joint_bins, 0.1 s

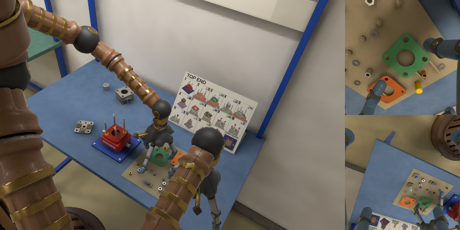R joints -78 -56 80 124 56 -101 -68, 444 -490 320, 0 0 -100, 0 100 0, 195, tips 0 -110 179, 109 0 179, 0 109 179, -109 0 179. L joints 3 56 -104 64 62 -64 6, 595 -120 65, 0 0 -100, -40 92 0, 100, tips 0 60 178, 143 0 160, 0 -59 179, -144 0 160. Torso joints 692. Base. Camera 72 -745 1108, 49 52 -69, 78 -62 9

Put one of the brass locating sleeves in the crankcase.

128 128 128 128 128 128 128 255 128 128 128 128 128 128 128 128 128 128 128 128 127 127 128 126 128 129 127 130 128 128 128 128 128 128 128 128 128 128 128 128 128 128 128 128
